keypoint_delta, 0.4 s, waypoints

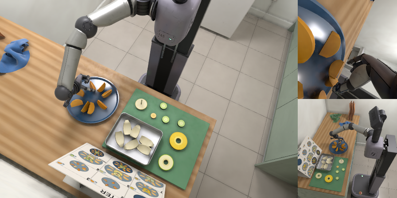R -210 958 521, 71 66 22, -39 12 91, 49, tips 12 -3 104, 12 82 105, 5 37 62, -8 34 55. Base. Camera 1016, 9 90 42, 100 -10 0

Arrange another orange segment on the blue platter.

R500526502500498506500502495t500501500i500500500m500500499r500500500 B500501500
